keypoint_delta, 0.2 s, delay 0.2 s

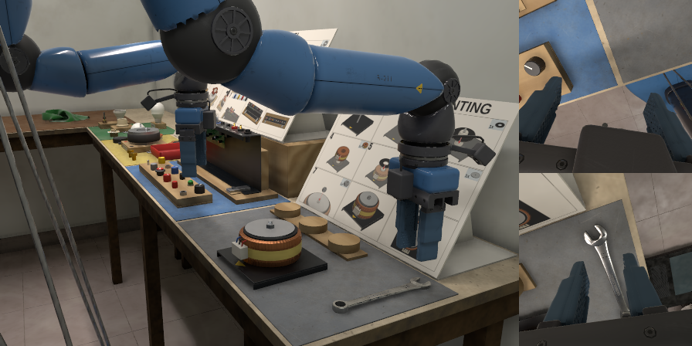R 225 277 632, 0 100 0, 32 0 -95, 38. L -137 236 956, 0 100 0, -8 0 -100, 90. Base. Camera 350, 0 26 97, 100 1 0

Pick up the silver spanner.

R489543500501500496499500504 B500500500
